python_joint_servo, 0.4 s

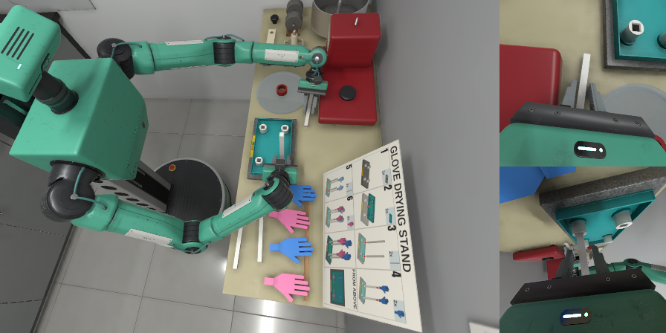R joints 38 7 -18 89 -113 92 131, 642 -11 894, 3 81 -59, -100 5 1, 36. L joints 65 28 -52 46 -87 91 -89, 749 253 818, -11 -59 -80, -98 18 1, 24. Torso joints 576. Base. Camera 663 -399 1739, -15 39 -91, 99 7 -13
right.servo_j([0.662, 0.120, -0.318, 1.558, -1.965, 1.610, 2.282])
right.gripper.move(0.036)
left.servo_j([1.127, 0.490, -0.913, 0.808, -1.510, 1.592, -1.558])
left.gripper.move(0.024)
torso.move(0.576)
base.move(0.000, 0.000, 0.000)

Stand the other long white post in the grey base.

left.servo_j([1.125, 0.488, -0.904, 0.788, -1.497, 1.594, -1.580])
left.gripper.move(0.000)
